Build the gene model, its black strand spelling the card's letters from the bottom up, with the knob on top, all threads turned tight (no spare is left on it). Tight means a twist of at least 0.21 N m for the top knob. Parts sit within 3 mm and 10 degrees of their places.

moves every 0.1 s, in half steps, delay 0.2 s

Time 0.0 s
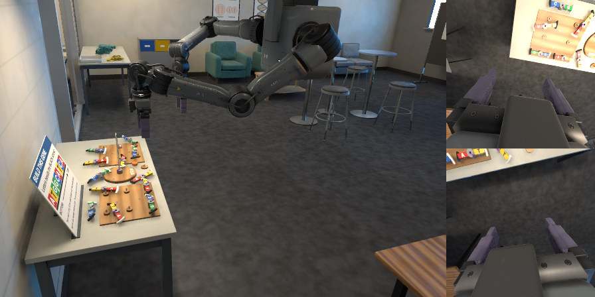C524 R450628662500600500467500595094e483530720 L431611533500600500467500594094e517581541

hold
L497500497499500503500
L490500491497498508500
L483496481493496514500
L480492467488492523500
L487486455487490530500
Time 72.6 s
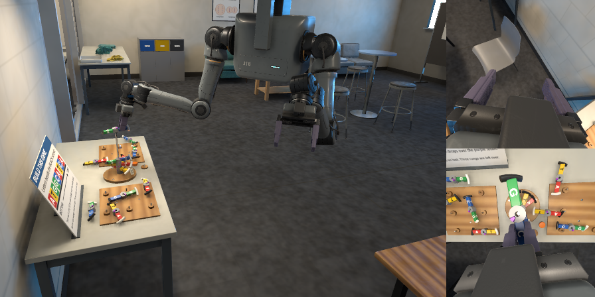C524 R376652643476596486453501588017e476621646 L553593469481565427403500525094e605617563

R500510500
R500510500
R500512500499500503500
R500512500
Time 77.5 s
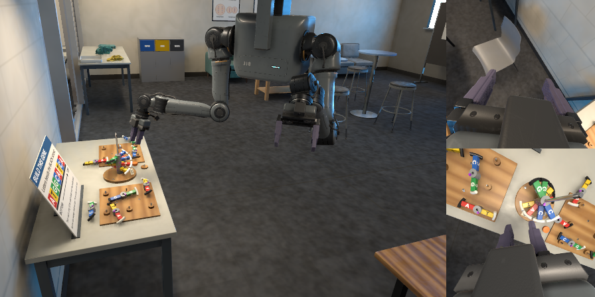C524 R397664631469594488425483564032e504623652 L554593469481565427403500525094e605617563

R538546395501516508500
R526566387501514506500
R512580391500510504500
R499586400502508504500
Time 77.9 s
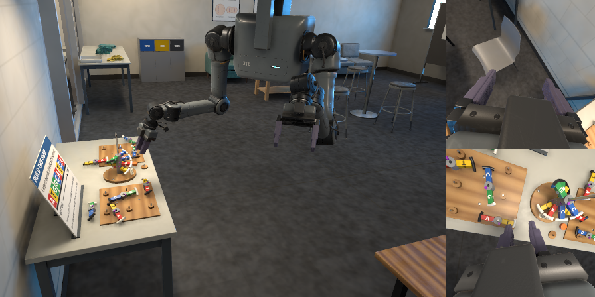C524 R406672609461592496437477574032e489621672 L553593469481566427403500525094e605617563

R487590419502508504500
R474588439500506504500
R477570466499504503500
R482546488
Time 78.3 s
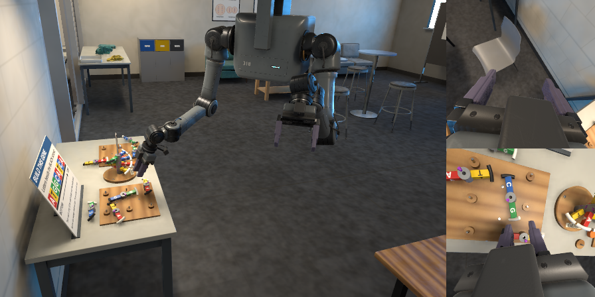C524 R404691589458591500443474578032e480622655 L553593468481565427403500525094e605617563

R489524500
hold
hold
hold
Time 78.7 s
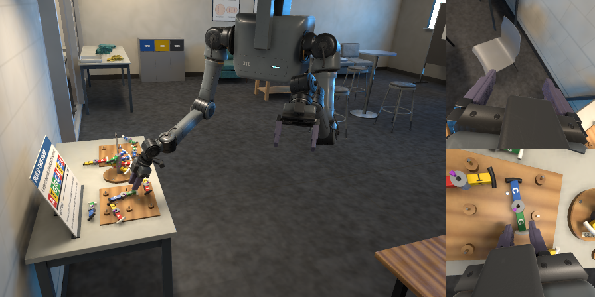C524 R401700586457590500444473579032e479622650 L553593469481565427403500525094e605617563

R493518499
R485534500
R482538499
R485534500
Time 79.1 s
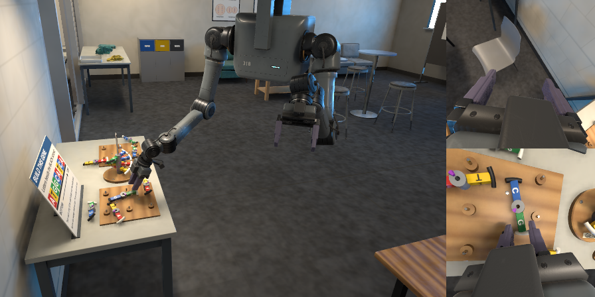C524 R400703586457590500444474579032e478621648 L553593469481565427403500525094e605617563

R489526500
R492516501
R494508501
hold
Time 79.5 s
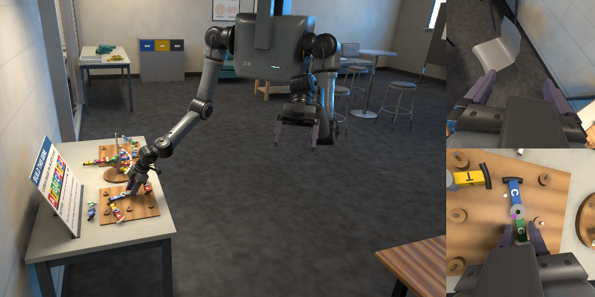C524 R397709586457590500444474579032e476620644 L553593469481565427403500525094e605617563

hold
R500500500500500500468
hold
R500500500
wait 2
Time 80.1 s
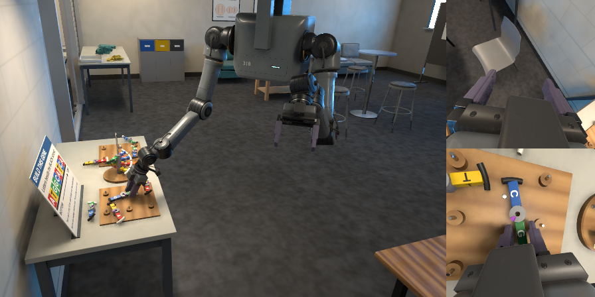C524 R396710586457590500444474579032e476620643 L553593469481565427403500525094e605617563

hold
hold
hold
R500480500
R500456504
